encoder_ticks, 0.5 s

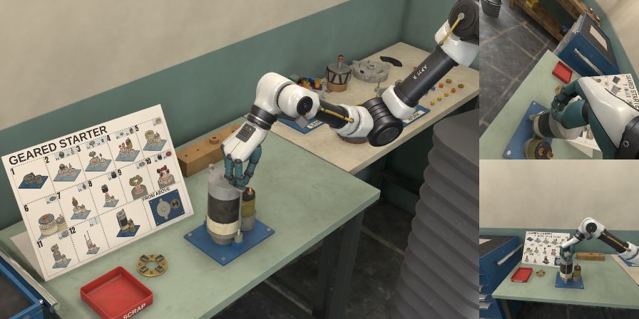R joints 20 19 102 26 -84 -8, 525 -307 206, 0 -1 -100, 97 23 0, 1, tips 15 38 124, 24 55 125, 6 55 125, -10 41 58, -21 41 52. Torso joints 449. Base. Camera 1203 754 1107, -44 -70 -56, -86 50 5
2272,2268,3205,2346,1093,1955,1,15,38,124,24,55,125,6,55,125,-10,41,58,-21,41,52,449,0,0,2048

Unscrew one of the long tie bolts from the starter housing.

2460,2327,2930,2711,885,1303,0,15,52,119,22,46,122,6,49,122,-11,41,57,-21,41,52,449,0,0,2048
